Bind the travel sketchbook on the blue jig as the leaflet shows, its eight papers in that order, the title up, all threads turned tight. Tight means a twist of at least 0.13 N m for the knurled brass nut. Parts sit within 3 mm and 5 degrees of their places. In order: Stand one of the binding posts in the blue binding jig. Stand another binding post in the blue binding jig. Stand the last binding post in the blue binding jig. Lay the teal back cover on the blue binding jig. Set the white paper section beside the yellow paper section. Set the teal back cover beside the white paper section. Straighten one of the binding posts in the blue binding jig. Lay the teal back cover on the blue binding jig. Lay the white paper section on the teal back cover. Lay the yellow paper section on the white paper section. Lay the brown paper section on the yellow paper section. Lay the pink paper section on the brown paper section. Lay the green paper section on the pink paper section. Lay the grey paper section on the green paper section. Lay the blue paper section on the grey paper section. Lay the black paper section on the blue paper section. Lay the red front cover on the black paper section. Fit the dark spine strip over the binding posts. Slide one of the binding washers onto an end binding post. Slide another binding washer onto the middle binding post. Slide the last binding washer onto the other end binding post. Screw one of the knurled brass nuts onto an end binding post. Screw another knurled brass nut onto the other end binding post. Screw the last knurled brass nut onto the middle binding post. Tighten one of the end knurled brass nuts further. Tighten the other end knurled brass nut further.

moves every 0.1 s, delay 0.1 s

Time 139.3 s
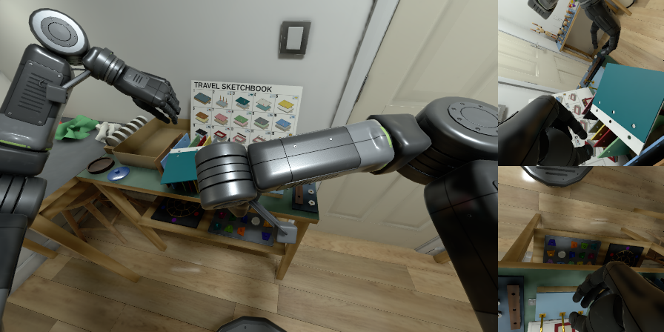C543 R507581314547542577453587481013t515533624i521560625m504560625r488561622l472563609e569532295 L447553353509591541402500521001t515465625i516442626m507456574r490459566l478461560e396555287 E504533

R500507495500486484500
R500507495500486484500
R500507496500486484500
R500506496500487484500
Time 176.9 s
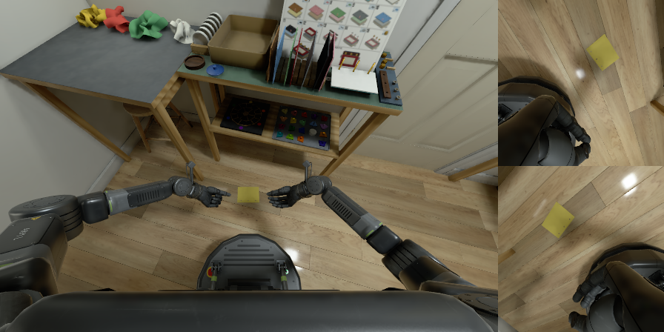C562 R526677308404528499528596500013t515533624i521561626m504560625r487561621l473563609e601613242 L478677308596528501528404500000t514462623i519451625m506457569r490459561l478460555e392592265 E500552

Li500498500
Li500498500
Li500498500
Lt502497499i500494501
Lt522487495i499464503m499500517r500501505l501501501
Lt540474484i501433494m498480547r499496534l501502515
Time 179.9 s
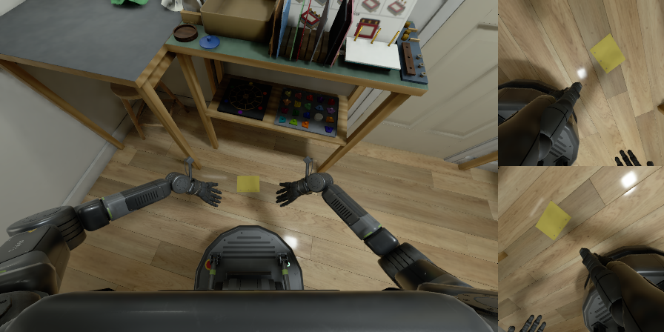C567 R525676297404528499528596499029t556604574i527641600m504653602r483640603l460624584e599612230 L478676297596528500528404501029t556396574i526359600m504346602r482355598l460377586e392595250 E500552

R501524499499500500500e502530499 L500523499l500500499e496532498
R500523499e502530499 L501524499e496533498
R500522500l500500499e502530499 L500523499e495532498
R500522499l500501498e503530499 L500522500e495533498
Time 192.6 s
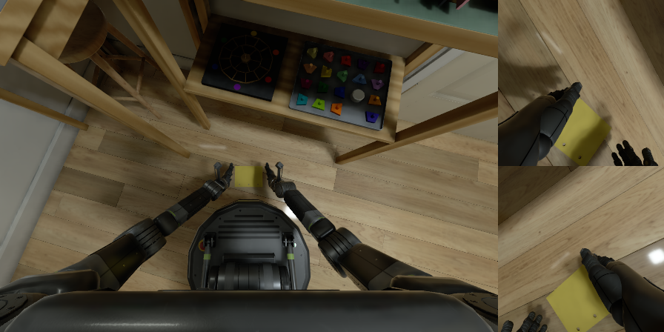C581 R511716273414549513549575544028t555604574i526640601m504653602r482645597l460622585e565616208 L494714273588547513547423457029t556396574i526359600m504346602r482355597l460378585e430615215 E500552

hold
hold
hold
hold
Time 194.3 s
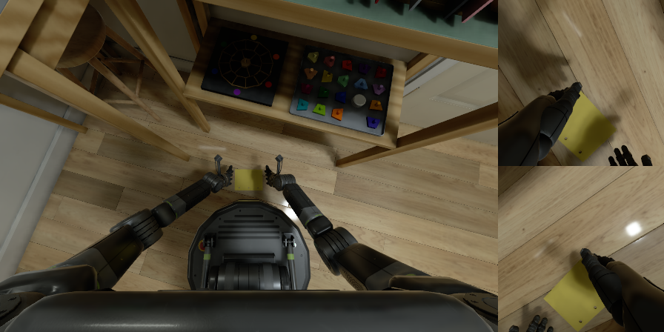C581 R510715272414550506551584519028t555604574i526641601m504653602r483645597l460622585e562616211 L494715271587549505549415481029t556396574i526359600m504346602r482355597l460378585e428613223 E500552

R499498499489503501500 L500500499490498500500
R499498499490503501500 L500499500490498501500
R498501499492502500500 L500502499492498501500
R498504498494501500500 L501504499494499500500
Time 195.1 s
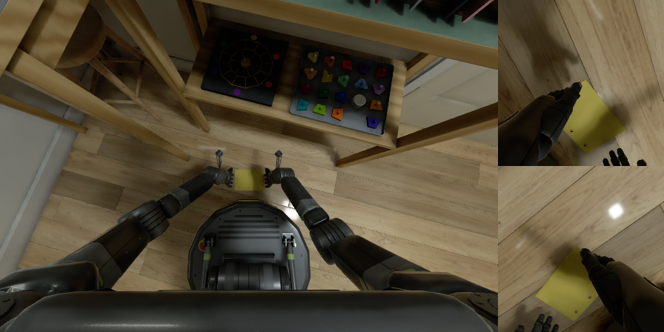C581 R509717270413550500550587500028t555604574i526641601m504653602r483645597l460622585e559616217 L495717271586550500550414500029t556396574i526359600m504346602r482355597l460378585e433613229 E500552

hold
L500501500
hold
hold
R500500500
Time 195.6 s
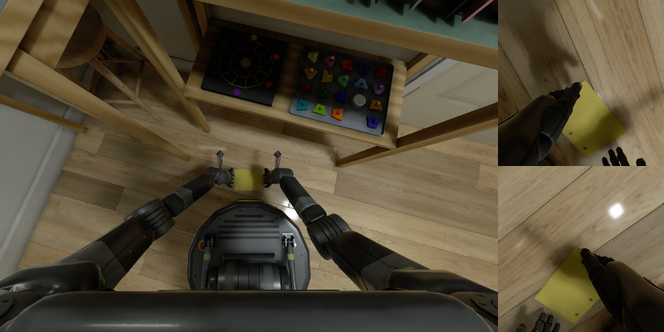C581 R509719270413550500550587500029t555604574i526641601m504653602r483645597l460622585e558616219 L495720271586550500550414499029t556396574i526359600m504346602r482355597l460378585e436614230 E500552

hold
R500499500
hold
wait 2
R500500500 L500500500
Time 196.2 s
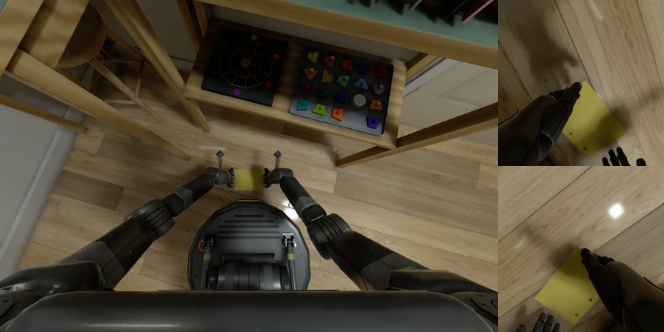C581 R509720270413550500550587500029t555604574i526641600m504653602r483645597l460622585e558616220 L495720271586550500550414499029t556396574i526359600m504346602r482355597l460378585e436614230 E500552

R499501500 L500501500
R499502500 L501501501
R499502500 L501501500
R500502500 L501501500
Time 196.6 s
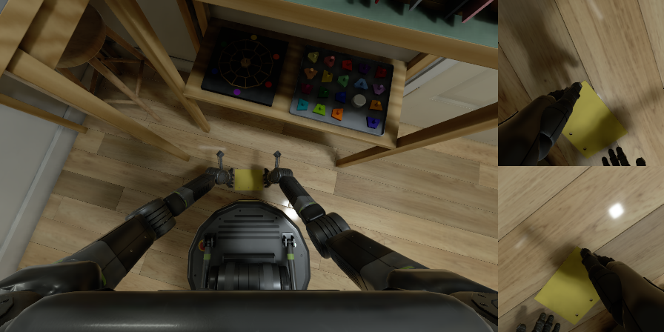C581 R509720270413550500550587500029t555604574i526641600m504653602r483645597l460622585e557616220 L495720271586550500550414499029t556396574i526359600m504346602r482355597l460378585e437614230 E500552

R499501500 L501501500
L500501500
hold
L500499499
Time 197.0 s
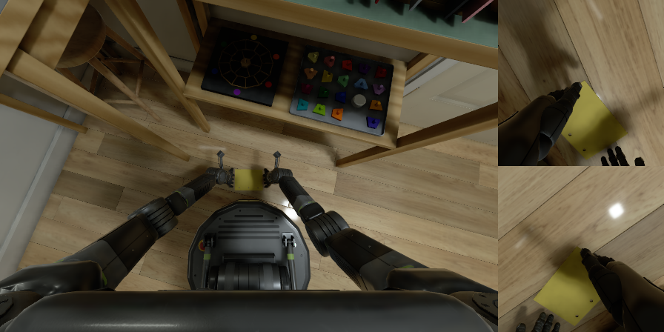C581 R508721270413550500550587500029t555604574i526641600m504653602r483645597l460622585e556616221 L495721271586550500550414499029t556396574i526359600m504346602r482355597l460377585e438614231 E500552

hold
R500499500
hold
R499500500 L501500500
R498500500 L502500500
hold
Rm501500500
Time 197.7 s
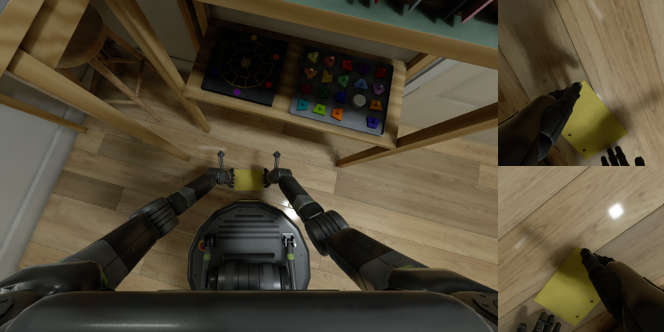C581 R508722271414551500551586500029t555604574i526641600m504654602r483645597l460622585e556616222 L496722271586551500551414499029t556396574i526359600m504346601r482355597l460378585e439614231 E500552

hold
Lm501501501
hold
R498499500 L501499499
R497499500m501500500 L503498499m502501500
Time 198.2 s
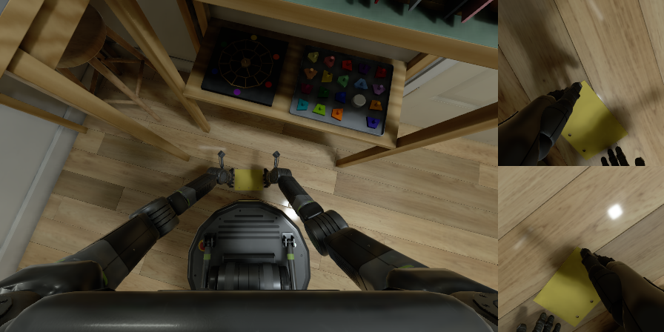C581 R508722271414551500551586500029t555604574i527641600m504654602r483645597l460622585e556616222 L496722271586551500551414500029t556396574i526359600m504346601r482355597l460377585e439614231 E500552

R496499499m502499500 L504498499
R495499499 L505498499
R495499499m502498502 L504499500m499500500
R494498500m502498502 L504499500
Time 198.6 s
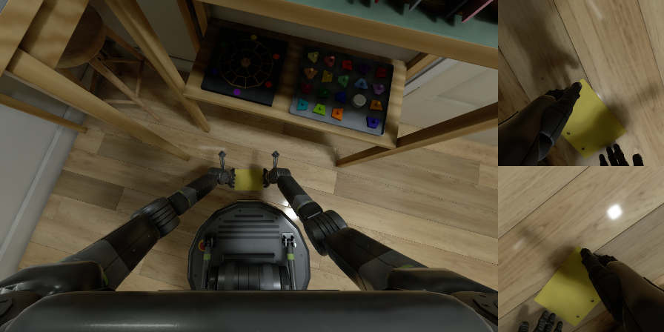C581 R507722271414552500552586500030t555604574i527641600m504655599r483645597l460622585e555616222 L497721271586551500551414499028t556396574i526359600m505347601r482355597l460378585e440614231 E500552

R494499500i500502497m502497504 L504499500m499499500
R495499500m500498503 L504499499
Rm500498503 Lm500501502
R498499499 L502499499
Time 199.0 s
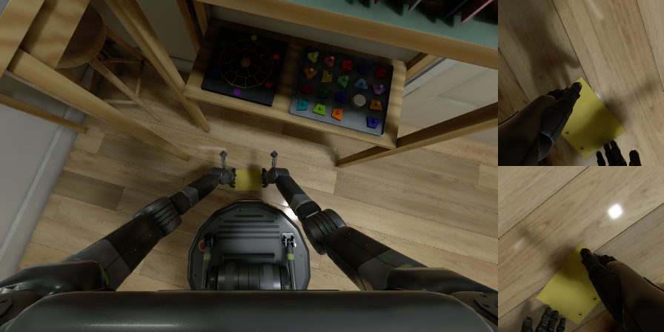C581 R506722271414551500551586500029t555604574i526641601m505655600r483645597l460622585e554616223 L498722271586551500551414499029t556396574i526359600m504345600r482355597l460378585e441614232 E500552

Lm500501502
Rm500497504
Lm500501501
Rm500496504 Lm500501501
R498498498m500497504 L502497499
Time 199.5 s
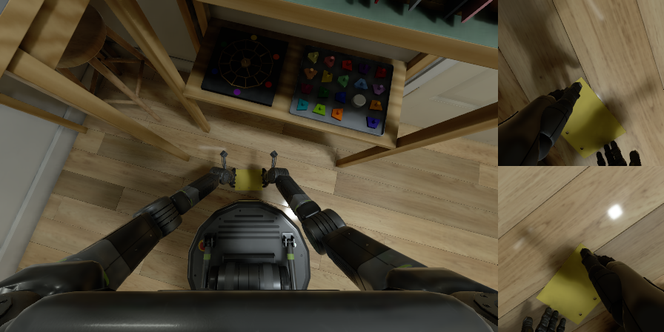C581 R505722271414552500552586500029t555604574i526641601m504655600r483645597l460622585e554616223 L498722271585552500552415499029t556396574i526359600m504345600r482355597l460378585e441614232 E500552

R497498499m500496504 Lm500502502
R496498499m500496505 L503497499
R496498499m500497504 L503498499m500503503
R495498499m500495506 L504498499m500505505
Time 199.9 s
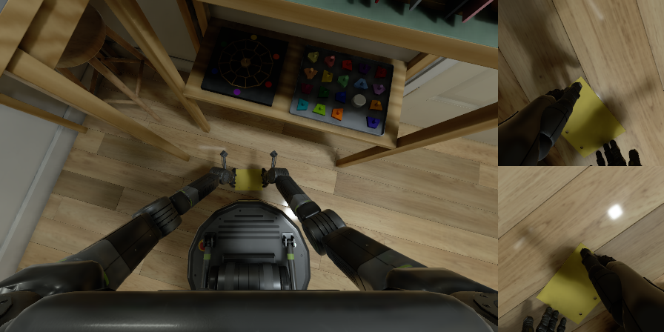C581 R505721271414552500552586500029t555604574i526641601m504655600r483645597l460622585e554616223 L499721271586551500551414499030t556396574i526359600m504344599r482355597l460378585e441614231 E500552

R495498498 L504498499
R495499499m500493507 L505498499m500505505
R494499499 L505498499m500504505
R495499499e501500504 L504499499
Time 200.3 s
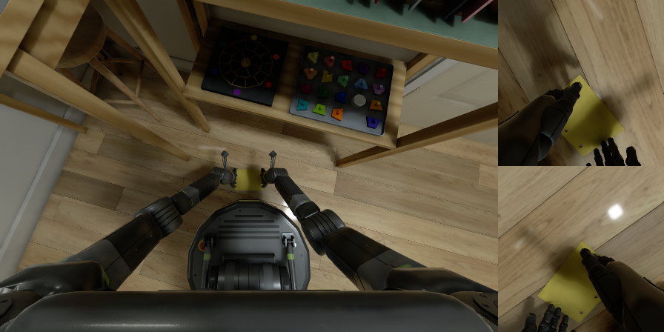C581 R504721271414552500552586500029t555604574i526641601m504654601r483645597l460622585e553616223 L500721271586552500552414499029t556396574i526359600m504346600r482355597l460377585e441614232 E500552

Re503500503 L504499499m500503504
Lm500505506
hold
Rm500494507 L502498499m500506507
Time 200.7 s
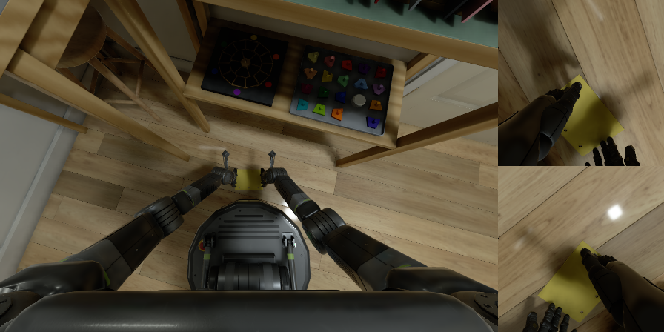C581 R504721271415552500552585500029t555604574i526641601m504655600r483645597l460622585e554615224 L500722271585552500552415499029t556396574i526359600m504345600r482355597l460378585e442614232 E500552

hold
Rm501493508 L502498499500500497500m500506507
R499498499500500504500 L501497499500500495500
R500497499500500506500m501492508 L500497499500500494500
R501497499500500507500m501492509 L499496499500500493500
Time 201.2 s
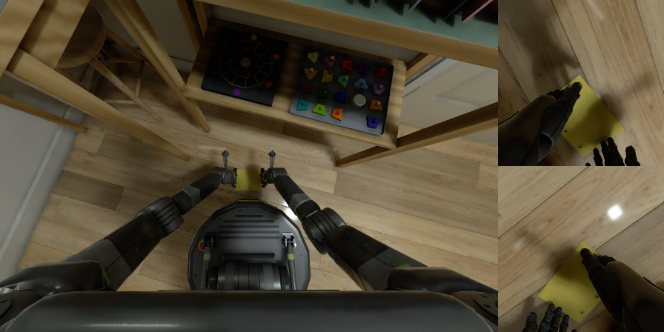C581 R504721271415552500552585500029t555604574i526641601m504655600r483645597l460622585e554615224 L500721271585552500552415500029t556396574i526359600m504346601r482355597l460378585e442614232 E500552

R501497499500501508500 L499496499500500493500
R500497498500501508500 L499496498500500492500
R500496498501500508500m501492508 L499496498501500492500m501506506
R500496498501500508500 L499496498501500492500
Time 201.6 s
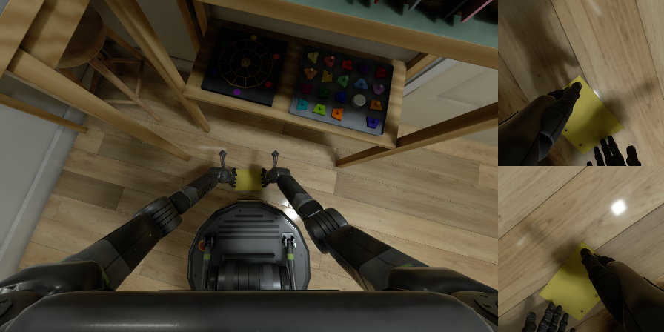C581 R505721271412547501547588500029t555604574i526641601m504654602r483645597l460622585e556616224 L499721271588547499547412500029t556396574i526359600m504346601r482355597l460378585e441614232 E500552

R500496498500500509500 L500496498500500492500
R500496498500500509500 L500496498500500491500m502506506
R500497498500500509500 L500496498500500491500
R499497498500500508500 L501495498501500491500
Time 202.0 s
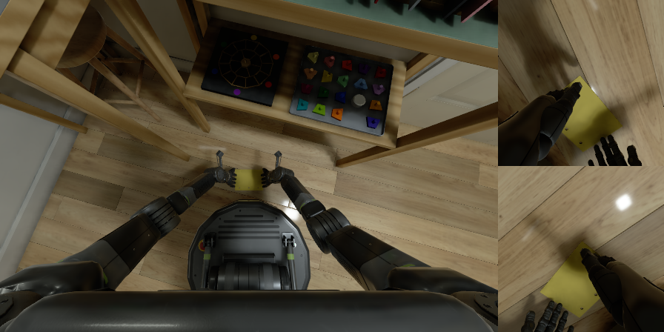C581 R507720271409542501542591500029t555604574i526641601m504654601r483645597l460622585e557616224 L497720272590543499543410500029t556396574i526359600m503347602r482355597l460378585e440614231 E500552

R499496498500500509500m501492508 L501495498501500491500
R499496498501500509500 L501495498500500491500m503506506
R499496498501500509500 L501495498500500491500
R497496498500500508500m501493508 Lm503506507
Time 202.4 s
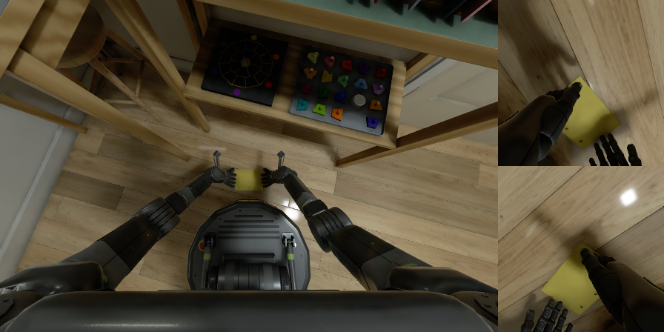C581 R508719271407538501538593500028t555604574i526641601m504653602r483645597l460622585e558616225 L496719272592538500538408500028t556396574i526359600m504347602r482355597l460378585e439614231 E500552

Rm502493508 L504496498501500493500m502505506
hold
hold
Rm501494507 Lm503505505
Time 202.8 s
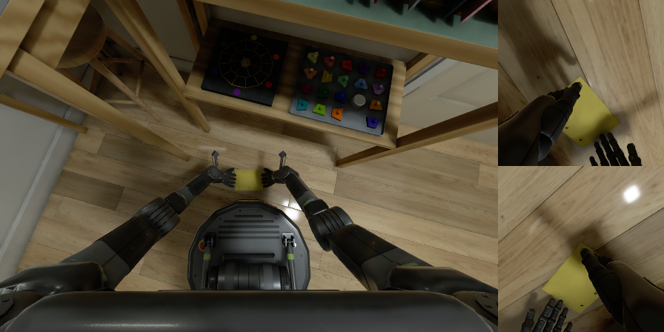C581 R509719272406535501535594500028t555604574i526641601m504653603r483645597l460622585e558615225 L495719272593536500536407500028t556396574i526359600m504348603r482355597l460378585e439614231 E500552

Rm501494506
R495496498 L505495497m503504504
L505494497m504504504
R496495497501500506500 L504493498
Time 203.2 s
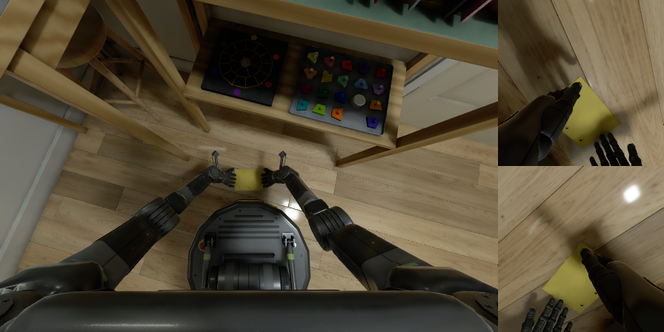C581 R509719272406535501535594500029t555604574i526641601m504654602r483645597l460622585e559615225 L495719272593536500536407500028t556396574i526359600m504348603r482355597l460378585e439614231 E500552

R496494498m501493507 L504493499501500493500m503504505
R496493498m501492508 L503492499m502505505
R497493499500500505500
R497494498 L503493499500500496500m499506507
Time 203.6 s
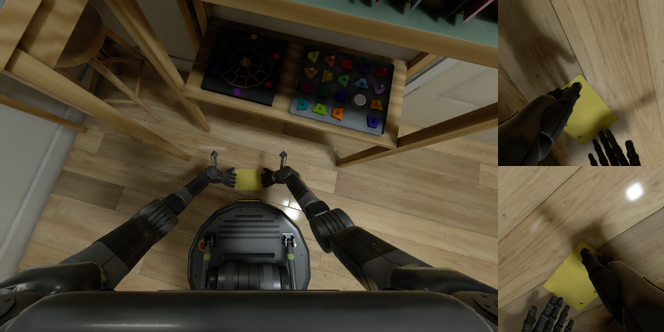C581 R509717271406533501533594500029t555604574i526641600m505655600r483645597l460622585e559615223 L495717271594533500533406500030t556396574i526359600m507344599r482355597l460378585e438614229 E500552

R498494498500500504500m500491509 L504493499m499508509
R497493498500500504500 L503492499500500496500m498508510
R498493499500500504500m499491509 L502492499500500496500m498510511e496499501
R498493499500500504500 L502492500500500496500m498510512e496499502
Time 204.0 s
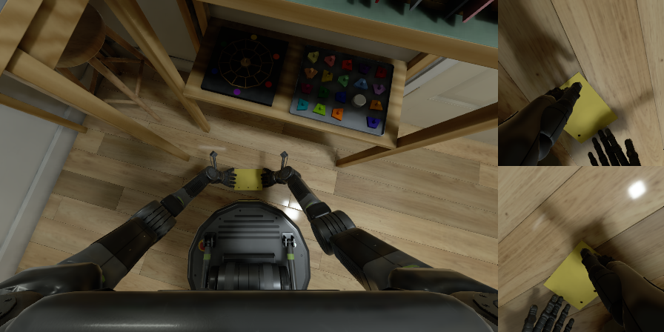C581 R509716271405531501531595500029t555604574i526641600m505654601r483645597l460622585e560616222 L495716271595531500531405500031t556396574i526359600m506343597r482355597l460378585e436614228 E500552

R498494499500500504500 L503493500500500496500m499512513e498499501
R498494498500500504500m500491509 L504493499500500496500
R497494499500500504500 L503494499500500496500
Rm500490510 Lm499512512
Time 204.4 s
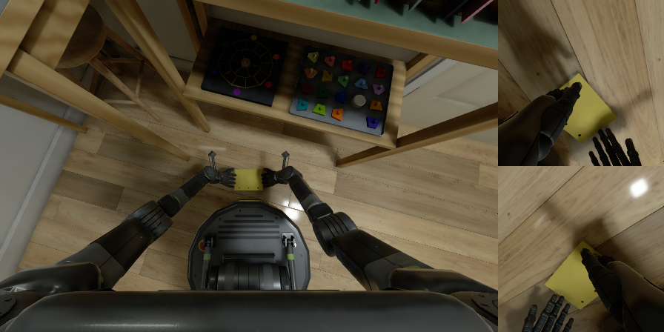C581 R510714271404529501529596501029t555604574i526641600m504654600r483645597l460622585e561616221 L494715271596529500529404500030t556396574i526359600m505344599r482355597l460378585e434614228 E500552

Rm500490511 Lm499512512
Lm500513513
Rm500489512
hold
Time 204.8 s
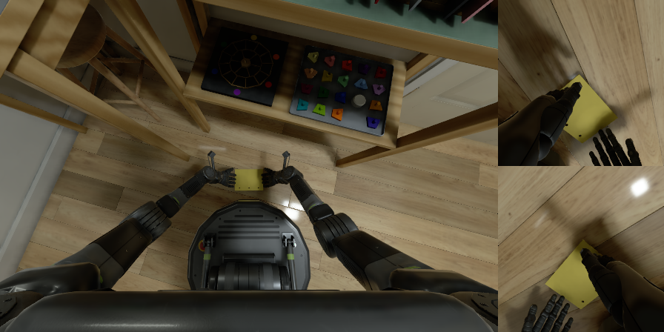C581 R510714271404529500529596501030t555604574i526641600m504655600r483645597l460622585e562616220 L494714271596529500529404500029t556396574i526359600m504346601r482355597l460378585e433614228 E500552

Lm500512512
hold
hold
Lm500512512
Rm500488512
hold
Rm500487513
Rm501486513 Lm500513512
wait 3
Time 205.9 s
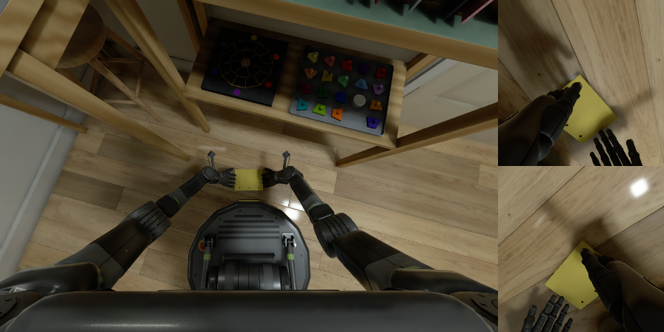C581 R510714271404529500529596500029t555604574i526641600m505654601r483645597l460622585e562616220 L494714271596529500529404500029t556396574i526359600m504346602r482355597l460378585e433614228 E500552

R494494500m500487513e494498503 L507492501e508500497
R494487503e487490504 L507485504501500496500e519494492
R494480503501500504500e480480507 L506479504e531485491
R493480500m500486513e477475512 L506480500e538480496
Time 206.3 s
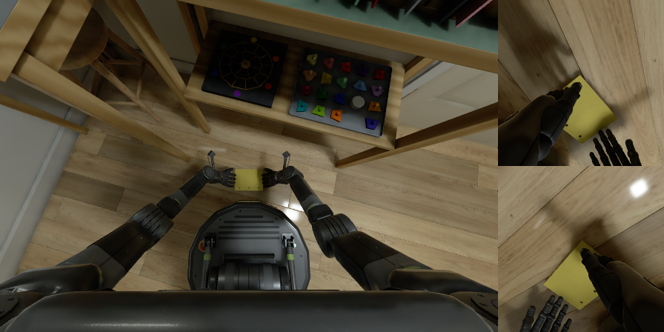C581 R510714273404529501529596501029t555604574i526641600m505654602r483645597l460622585e561617221 L494714273596529500529404499029t556396574i526359600m504347602r482355597l460377585e435615227 E500552

R493489493499500504500e480480513 L507489493499500497500e535484500
R493497493e486491510 L508497491498500497500e524493502
hold
R493498498
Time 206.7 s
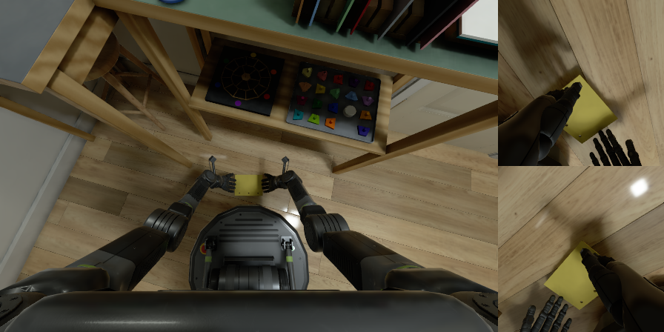C578 R510718276404529501529596500029t555604574i526641600m505653602r483645597l460622585e554617228 L494718276596529500529404500029t556396574i526359600m504346601r482355597l460377585e445617230 E500552

Rm499486513
Lm500514513
R494494499 L506493499
R495486499m500486513e504502486 L506486499
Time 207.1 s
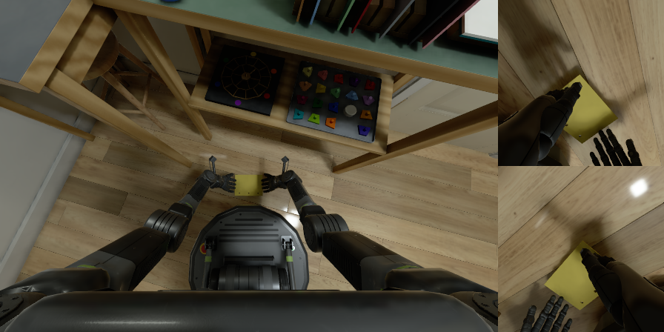C578 R510718276404529500529596501029t555604574i526641600m504654602r483645597l460622585e554617228 L494718276596529500529404500029t556396574i526359600m504346601r482355597l460377585e446617229 E500552

R495477499e509504475 L506477499m500514514
R494471498i500500499e511503470 L506471499m500514514
R494470498e509502474 L505469499
R495470498m501486512e511501478 L505470499
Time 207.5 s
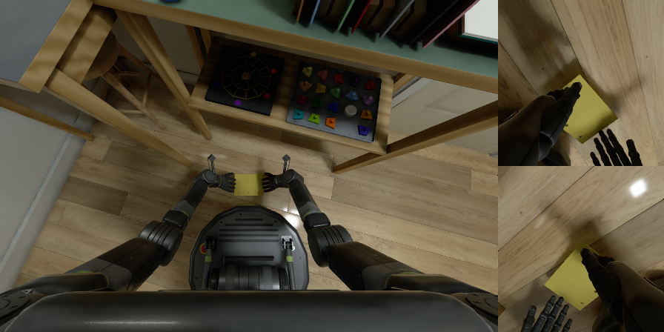C578 R510711276404529500529596501028t555604574i526640601m504653602r483645597l460622585e557618220 L494711276596530500530404500029t556396574i526359600m504346601r482355597l460377585e442618221 E500552

R495470499i501504495e515500482 L505470499
R494470499m501487512e519499486 L506470500e487499487
R494470499e521498489 L506470500m500514513e482497491
R494470498e521498491 L506470499500500495500e479497493
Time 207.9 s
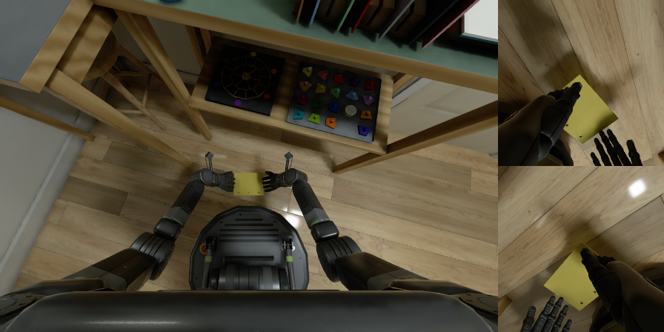C578 R510701276404529500529596501028t555604574i527640601m505653602r483645597l460622585e563618212 L494701276595530500530405500029t556396574i526359600m504346602r482355597l460377585e436618214 E500552

R494470499i500503496m500486513e522497493 L505470499e483497493
R494470499m500486513e521497495 L506470499
R494470499m500487513 L506470499
R494470498500500505500 L506470499
